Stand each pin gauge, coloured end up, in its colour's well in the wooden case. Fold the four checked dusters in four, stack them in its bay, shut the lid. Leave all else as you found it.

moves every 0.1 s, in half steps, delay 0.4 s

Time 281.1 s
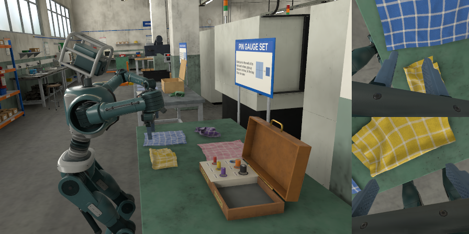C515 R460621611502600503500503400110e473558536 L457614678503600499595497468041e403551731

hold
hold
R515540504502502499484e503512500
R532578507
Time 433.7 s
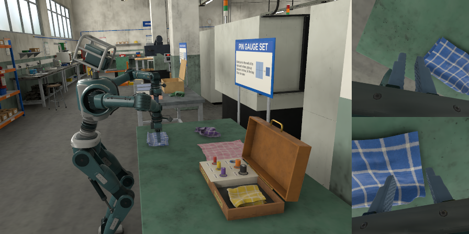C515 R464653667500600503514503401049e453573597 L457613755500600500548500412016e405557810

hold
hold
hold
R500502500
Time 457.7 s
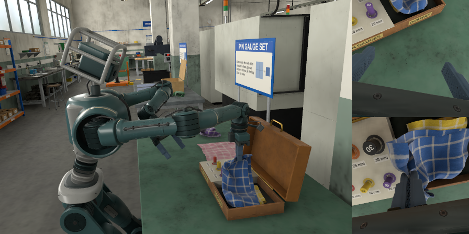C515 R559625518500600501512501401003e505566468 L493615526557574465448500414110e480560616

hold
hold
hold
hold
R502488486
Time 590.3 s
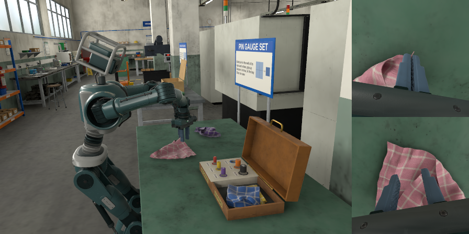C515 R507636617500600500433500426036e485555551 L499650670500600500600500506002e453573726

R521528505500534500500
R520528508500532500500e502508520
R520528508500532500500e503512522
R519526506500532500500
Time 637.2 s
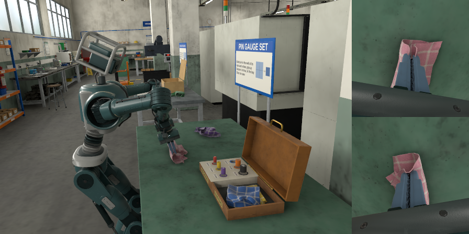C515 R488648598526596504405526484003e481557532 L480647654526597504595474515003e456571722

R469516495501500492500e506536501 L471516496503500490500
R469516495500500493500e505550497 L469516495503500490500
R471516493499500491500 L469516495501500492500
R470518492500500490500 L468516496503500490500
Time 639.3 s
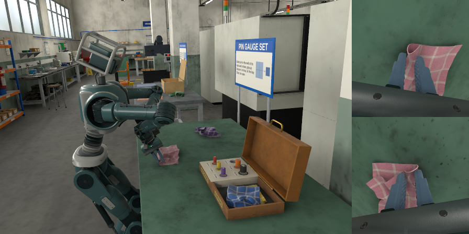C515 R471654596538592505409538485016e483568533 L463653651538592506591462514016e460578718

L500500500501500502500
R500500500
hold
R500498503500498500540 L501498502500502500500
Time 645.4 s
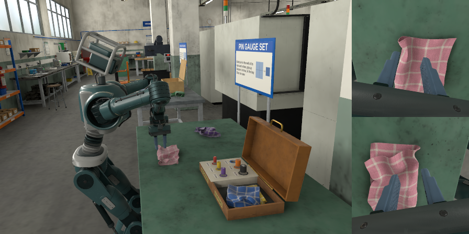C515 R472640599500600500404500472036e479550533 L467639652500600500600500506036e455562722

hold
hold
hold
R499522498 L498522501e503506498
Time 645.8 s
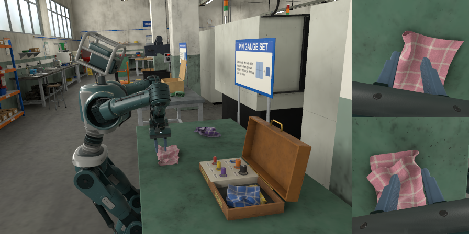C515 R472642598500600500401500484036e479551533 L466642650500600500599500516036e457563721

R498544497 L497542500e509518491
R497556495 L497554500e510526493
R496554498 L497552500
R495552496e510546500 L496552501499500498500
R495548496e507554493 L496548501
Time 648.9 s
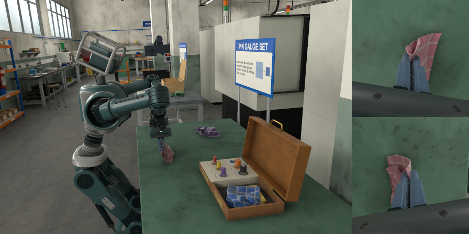C515 R473638597501600500401501484003e477551529 L466637650500600500599500515003e455559721

R494442499 L492442499
R494446499 L492446499
R496466501 L494466499
hold
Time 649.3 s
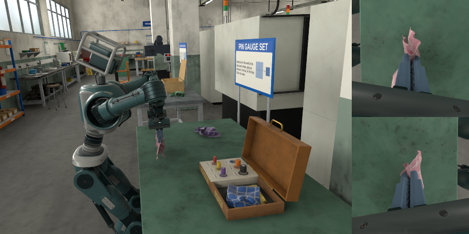C515 R472625597501600500401501484003e473545526 L464625650500600500599500515003e453553722

hold
hold
L500500500
hold
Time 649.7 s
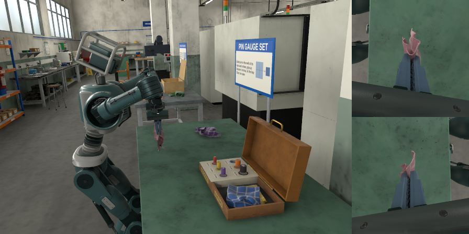C515 R471616597501600500401501484003e471542524 L463616649500600500599500515003e451550723

hold
hold
hold
hold
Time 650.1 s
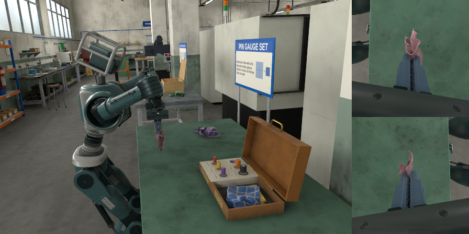C515 R471616597500600500401500484003e471542524 L463616649500600500599500515003e451550723

hold
hold
hold
hold
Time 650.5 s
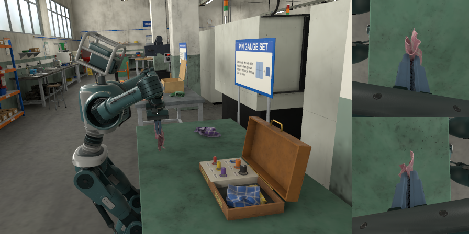C515 R471616597500600500401500484003e471542524 L463616649500600500599500515003e451550723

hold
hold
hold
hold
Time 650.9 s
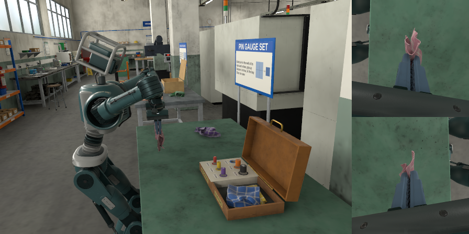C515 R471616597500600500401500484003e471542524 L463616649500600500599500515003e451550723

hold
hold
hold
R496512498e501498504 L496512498e500498497
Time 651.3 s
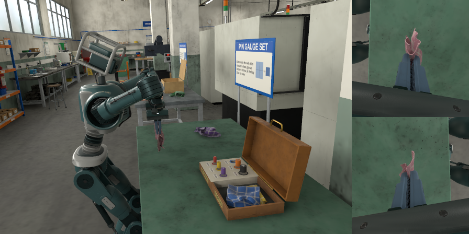C515 R471616597500600500401500484003e471542524 L463616649500600500599500515003e451550723

R492524496 L492524499
R489530495 L487530499
R488530496 L487528499
R489530498498498501500 L489528498
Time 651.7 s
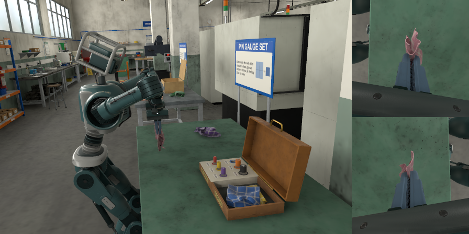C515 R471616597500600500401500485003e471542525 L463616649500600500599500515003e451549723

R492528499 L492528499
R506524501 L506524501
R522520504 L522520504
R531518505 L531518505
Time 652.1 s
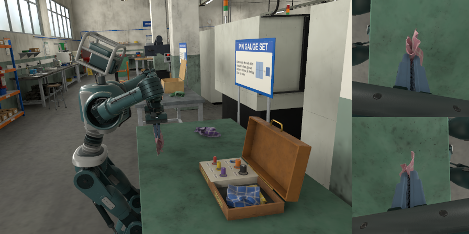C515 R468623596500600500401500484003e473544526 L460622649500600500599500515003e453552722

R532518504 L532518507
R532516504 L532516507
R531516505e506504505 L531516505
R532516507501500502500 L531516505500500503500
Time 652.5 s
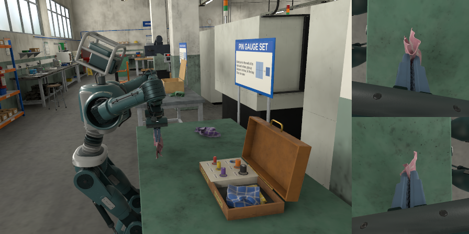C515 R471628597500600499401499484003e475547527 L463627649500600500599500515003e454555722

R532514507 L531516505498500504500
R531516505501500504500 L531516505498500504500
R531516505499500506500 L531516505501500504500
R531514505 L531516505501500504500
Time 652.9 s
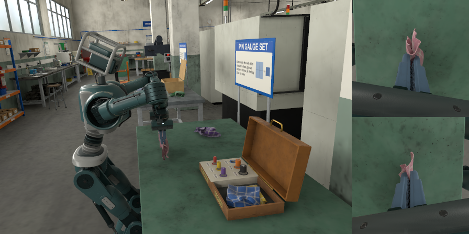C515 R477631597500600499401499484003e477549528 L469630650500600500599500515003e455558722

R531514505498500504500 L531516505499500506500e507506493
R531518505500500507500 L528518505497500507500
R528522505500500510500 L528520505499500508500
R528522505500500510500 L528522505500500510500
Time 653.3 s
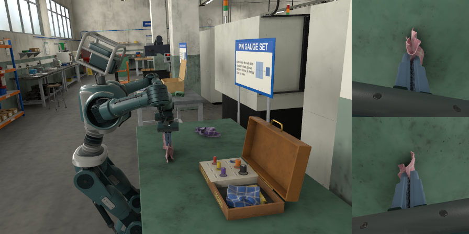C515 R484635599496600499401496484003e479552530 L476634651496600500599504515003e456561721

R529522507497500510500 L529522507498500511500
R531522505497502510500 L528522505498500511500
R529522504498500511500 L529522504497500510500
R529522504500500510500 L529522504499500508500
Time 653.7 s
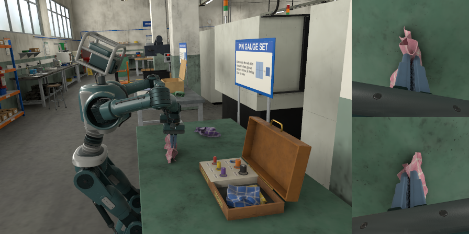C515 R490639599491600499402490484003e481556533 L482638652491600498598510515003e458563719

R529522507500500510500 L528522505500500510500
R529522507498500511500 L528524505499500513500
R529524507498500514500 L531524505498500514500
R531526505496500515500 L531526505496500515500
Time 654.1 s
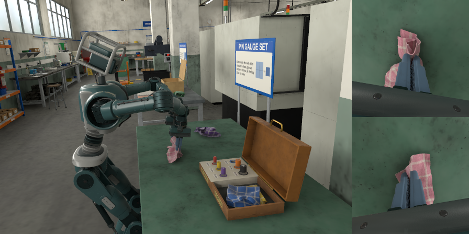C515 R496643600483598497403482484003e483561537 L488643653483598497597517515003e460568716

R531526505497500517500 L531526505497500517500
R531526505499500516500 L529526507497500517500
R531526505498500514500 L529524504498500514500
R528520505498500511500 L527520503498500511500
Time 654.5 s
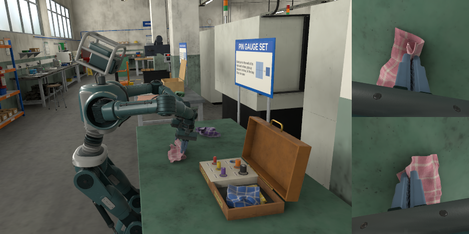C515 R503648601474596496405473484003e486567543 L495648654474596496595527515003e464573711

R522514504499500508500 L522514504499500508500
R521512502499500506500 L519510503500500507500
R518512505499500506500 L517510503499500506500
L511508502
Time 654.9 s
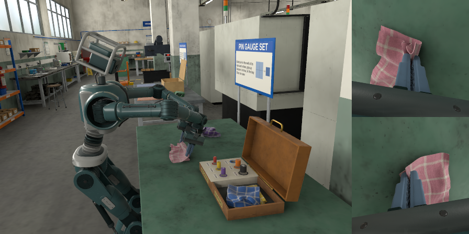C515 R509654602463593494409462485003e488575552 L501653655463593494592538514003e467579703

R503502500 L504504502501500502500
hold
L500500500
hold
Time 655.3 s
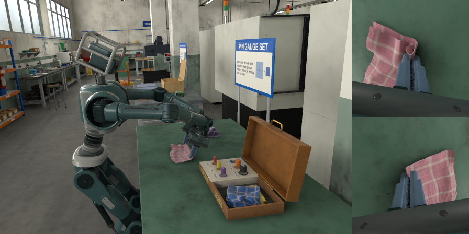C515 R513656603458591494411458485003e488578557 L505656656458591493590542513003e468582699

hold
R500500500498500501513 L500500500500500500512
hold
R500502500
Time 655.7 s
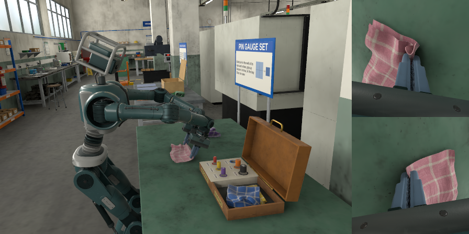C515 R513656603459591494410458485003e488578557 L505656656458591494589542514003e468582698

hold
hold
hold
R506478501503500490500 L506480501500500490500
R511456502505500479500 L511460502502500482500
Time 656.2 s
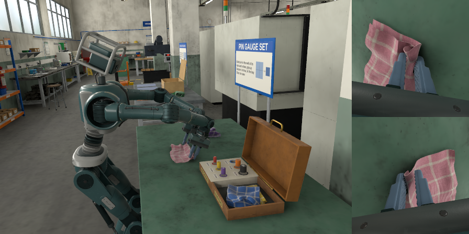C515 R513656603458590493411457486016e488578557 L505656656458591494589542514015e468582698

R514444502506500477500e496440466 L514450502503500476500
R511452505505500479500e494446475 L512456504504500478500
R507470503502500486500e497468485 L510472503502500486500
Re499494491
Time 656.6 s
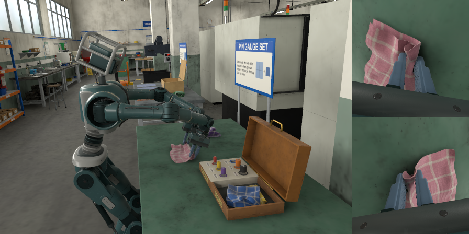C515 R515652603465593495408464485016e488574553 L506652656464593494592536514015e468579701

hold
R502502499
hold
hold
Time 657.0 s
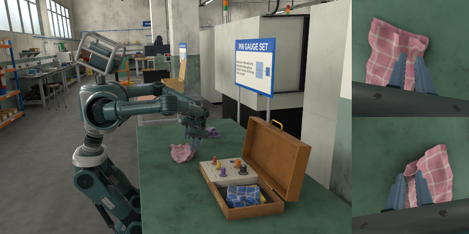C515 R516645604475597496405475484016e487567550 L508645657474597496595526514015e466573705

R486490505502486499540 L492490506500500497500
R473480507505472497540 L482482513501502494500
R467472509507466495540 L478476518500504493500
R467474509505466497540 L478480518501504494500
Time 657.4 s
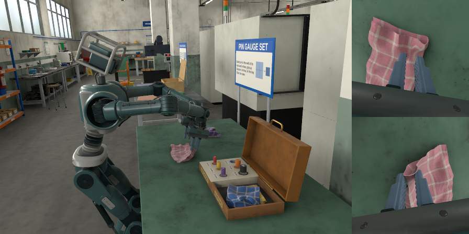C515 R516645604475597496405474484016e487567550 L508646656474596496595526514015e466573705

R468474510504466495540 L480480517501504494500
R467476509504466495539 L477480516501504494500
R467474509505466497500 L477478516501504494500
R469476507505466497500 L480478517501504494500
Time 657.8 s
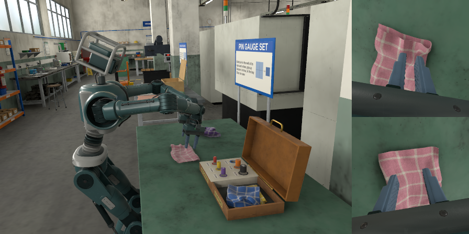C515 R510640605478597495410478462049e486563547 L504641660478598497597522512015e463569712

R470476509505466497500 L480478517499504496500e478480528
R468474510505466497500e495478496 L477478516499504496500e478478525
R467474509505466497500e495480496 L477478516501504494500
R467474509505466497500e495480496 L479478515501504494500
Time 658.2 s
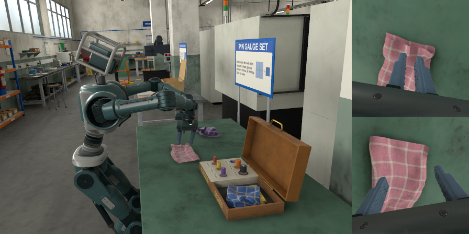C515 R503635607483598493422482440085e485560545 L500637663483598498598517510015e459566718

R467476509505466497500 L480480517501504494500
R468474510505466497500 L480480517501504494500
R468476510505466497500 L478478518501504494500
R468476510505466497500 L479478515501504494500
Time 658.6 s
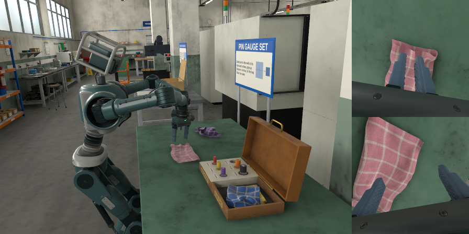C515 R496629610488599493441488420088e484556544 L495632667487599498599513506015e454562723

R468476510505466497500 L479478515501504494500
R468474510505466497500 L479478515499504496500
R467474509505466497500 L478478518499504496500
R468474510505466497500 L478478518501504494500
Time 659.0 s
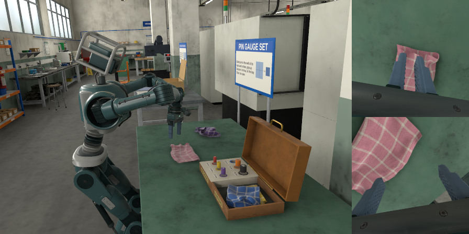C515 R490624612492600494460492409088e483553543 L491628670491600499600509504015e449559729

R468476510505466497500 L479478515501502494500
R468476510505466497500e494482502 L479480515501502494500
R468476510505466497500 L480480517501504494500
R468476510505468497500 L479480515501504494500
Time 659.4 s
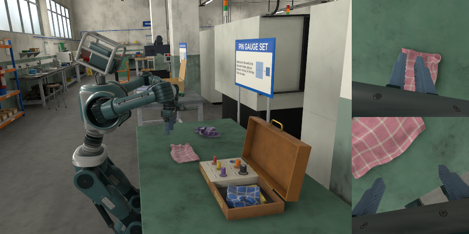C515 R483619614496600497484496401088e482550542 L486623674496600499600504501015e443558733

R480486507502480499500 L487486509
R492494503
R500500500500500500500
hold
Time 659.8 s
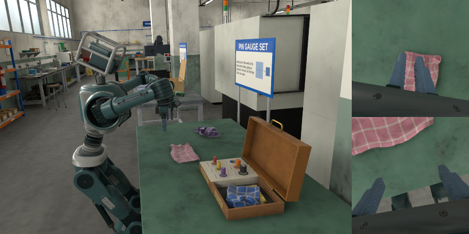C515 R476613617500600500511500401088e481547543 L481618677501600500600499498015e438556737

hold
R508512519500500500467 L497498517500516500540
R517524535 L497496534500532500540
R521530544500498500500 L495496542498538501540
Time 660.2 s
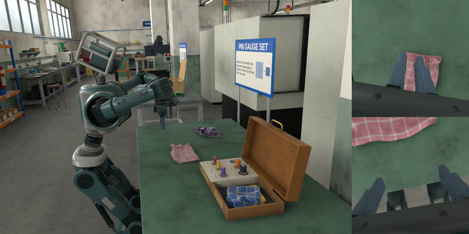C515 R476613617500600500512500401088e481547543 L481618677500600500600500498015e437556738

R520530542 L495496542498536501540
R520530542 L494496541501536502540
R520530542 L496496539501536502540
R520530542500498500500 L497494541500538500534
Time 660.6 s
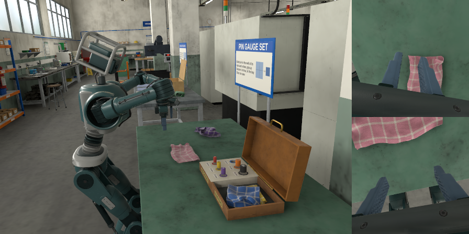C515 R478617623500600500512500401066e483549549 L481617683500600500598500480036e433558741

R520530542 L495494542500538500500e467504516
R520530542 L494494541500536500500e471498511
R520530542 L496496539500536500500e474506511
R519530541 L497496541500538500500e474510511
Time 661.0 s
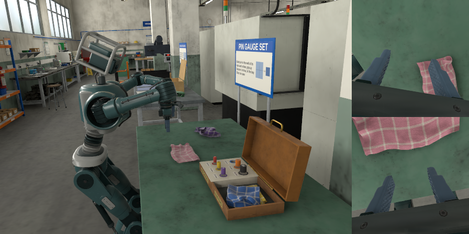C515 R483623631500600500513500401055e486553558 L480616692500600500589500455072e426560745

R520530542500498500500 L495496542501538502500
R520530542 L496494539501536502500
R520528542 L496494539500536500500
R519530541 L496496539500538500500
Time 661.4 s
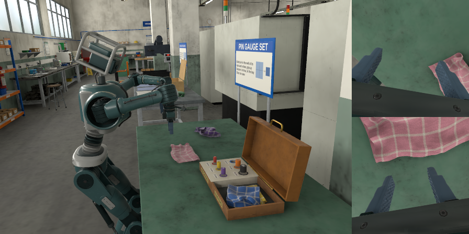C515 R488631641500600500514500401055e487558568 L479615702500600500571500430088e420561747

R519530541502498499500 L494496541500538500500
R520530542 L496494539500538500500
R520528539 L498494538500534500500
R513516525 L498498526500522500500
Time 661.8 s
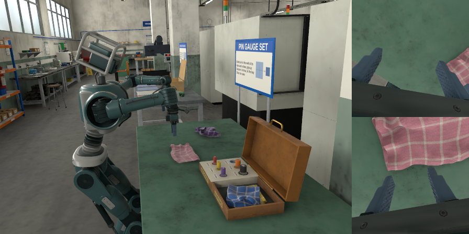C515 R491636649500600499514499401055e486563577 L478614709500600500553500415088e415563749

L499500508
R500500500
hold
R500506500
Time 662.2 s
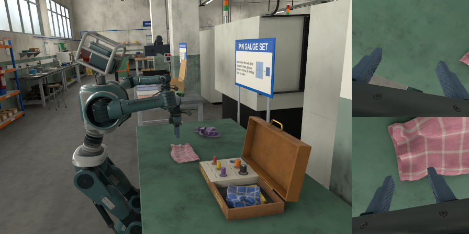C515 R495642656500600500515500401055e485568585 L478613716500600499532499405088e411564750

R503538500496500501500
R507570503492500499500
R505568504
R501544502
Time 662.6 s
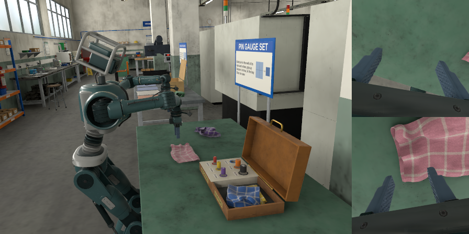C515 R495642656500600500515500401055e485569585 L478613716500600500532500405088e411564750

R500530500500500500500
R500528500
R500518500
R500506500
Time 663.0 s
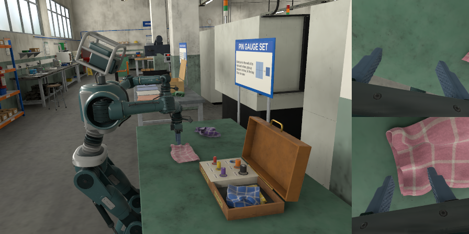C515 R496654657501600496515496401055e483576589 L478613716500600500532500405088e411564750

hold
hold
R500500500
R500504500
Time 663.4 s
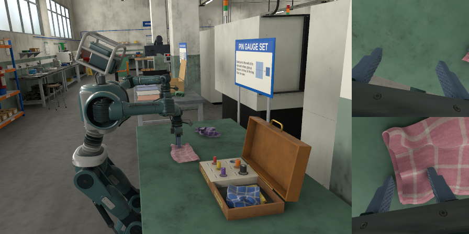C515 R496658657501600496515496401055e483578590 L478613716500600500532500405088e411564750

R500506500
R500508500
R500508500
R500508500
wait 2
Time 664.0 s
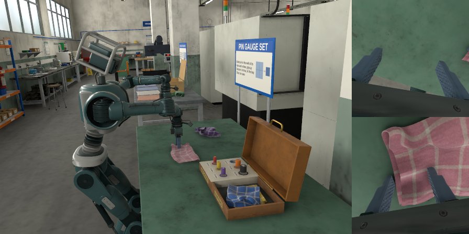C515 R496659657501600496515496401055e483579590 L478613716500600500532500405088e411564750

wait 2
R499508498500500500490
R499508498497500500490
R500506497497500500490
R500506497497500500490
R500508497500500500490
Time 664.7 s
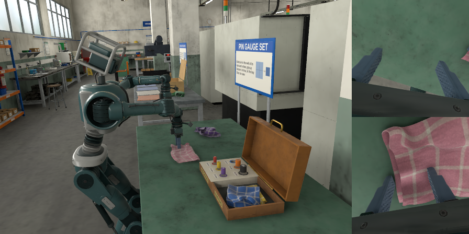C515 R496659657500600497515497401050e483579590 L478613716500600500532500405088e411564750

R500508497500500500490
R500506497497500500490
R499506498497500500490
R500506500500500500490
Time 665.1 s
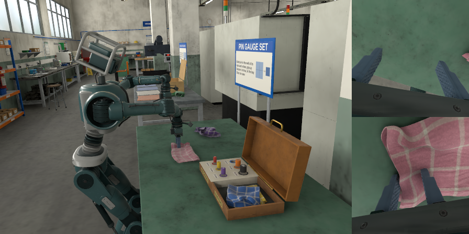C515 R496659657500600497515497401031e483579590 L478613716500600500532500405088e411564750

R500508500500500500492
R498508501500500500493
R497506500500500500493
R497506500500500500494
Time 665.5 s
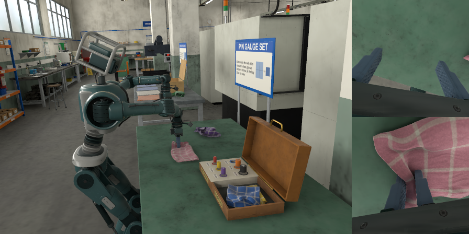C515 R496659657501600496515496401014e483579590 L478613716500600500532500405088e411564750

R500506500500500500494
hold
hold
hold
